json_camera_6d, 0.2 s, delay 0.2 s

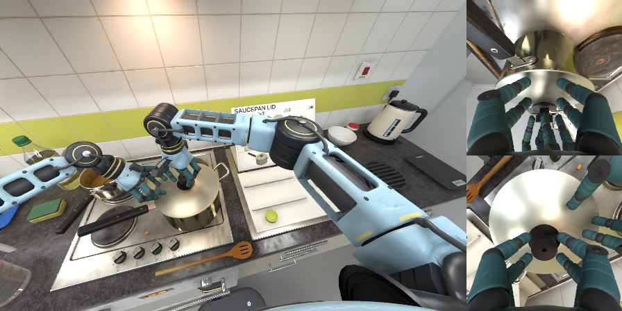R -167 73 529, 0 71 71, -94 -24 24, 38, tips 19 -27 131, 19 27 131, -19 27 131, -19 -27 131. L -254 110 535, 55 49 67, -23 -69 69, 37, tips 18 26 130, 19 -28 130, -19 -28 131, -19 28 131. Base. Camera 621, 0 -71 -71
{"right": {"position": [-0.167, 0.073, 0.529], "rotation": [-0.344, 0.664, -0.664, -0.939, -0.244, 0.242], "gripper": 0.038, "thumb": [0.019, -0.027, 0.131], "index": [0.019, 0.027, 0.131], "middle": [-0.019, 0.027, 0.131], "ring": [-0.019, -0.027, 0.131]}, "left": {"position": [-0.254, 0.110, 0.535], "rotation": [-0.802, 0.535, 0.267, -0.226, -0.685, 0.692], "gripper": 0.037, "thumb": [0.018, 0.026, 0.130], "index": [0.019, -0.028, 0.130], "middle": [-0.019, -0.028, 0.131], "ring": [-0.019, 0.028, 0.131]}, "base": [0.000, 0.000, 0.000]}

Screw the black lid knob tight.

{"right": {"position": [-0.168, 0.074, 0.530], "rotation": [-0.341, 0.665, -0.665, -0.940, -0.242, 0.241], "gripper": 0.031, "thumb": [0.019, -0.022, 0.131], "index": [0.019, 0.022, 0.131], "middle": [-0.019, 0.023, 0.131], "ring": [-0.019, -0.022, 0.131]}, "left": {"position": [-0.254, 0.116, 0.542], "rotation": [-0.801, 0.533, 0.272, -0.223, -0.687, 0.691], "gripper": 0.041, "thumb": [0.018, 0.028, 0.131], "index": [0.019, -0.028, 0.131], "middle": [-0.019, -0.029, 0.131], "ring": [-0.019, 0.028, 0.131]}, "base": [0.000, 0.000, 0.000]}
